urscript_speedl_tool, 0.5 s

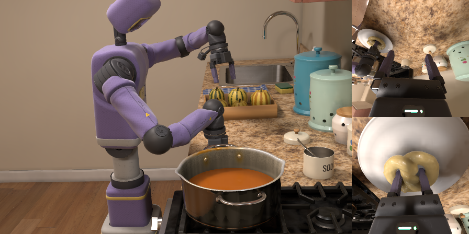R 87 571 1267, 0 100 0, 8 0 100, 36. L 152 363 1546, 14 97 -22, 84 0 55, 68. Camera 591, -2 31 95, 100 7 0

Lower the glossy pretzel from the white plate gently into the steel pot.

speedl(in_tool([-0.001, 0.001, -0.001, 0.01, 0.00, 0.00]), a=5) # right
rq_move(146) # right
speedl(in_tool([0.000, 0.000, 0.000, 0.00, 0.00, 0.00]), a=5) # left
rq_move(0) # left
